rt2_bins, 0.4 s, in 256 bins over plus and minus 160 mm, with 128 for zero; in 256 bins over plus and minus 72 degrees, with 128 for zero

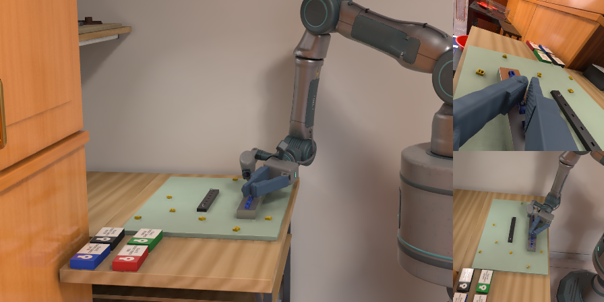R 523 106 61, 15 96 -23, 98 -12 12, 3. Base. Camera -243 1725 536, 44 -87 -21, -89 -45 -1

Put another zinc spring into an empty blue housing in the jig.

0 128 128 126 128 128 128 242 128 128 128
